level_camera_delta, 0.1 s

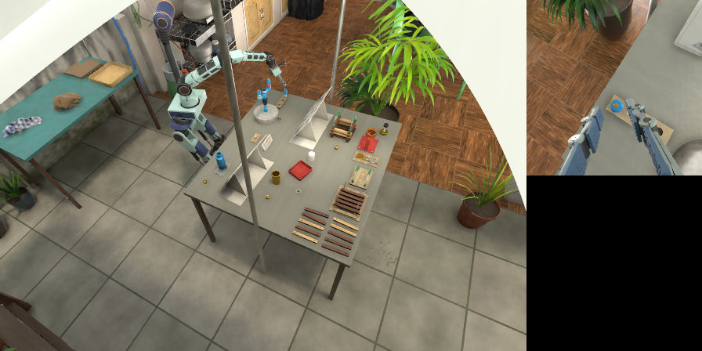R 59 1472 2103, 40 91 14, 31 1 -95, 41. Base. Camera 1638, -5 79 61, 100 7 0

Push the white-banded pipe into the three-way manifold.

R500518500501499500500 B500500500
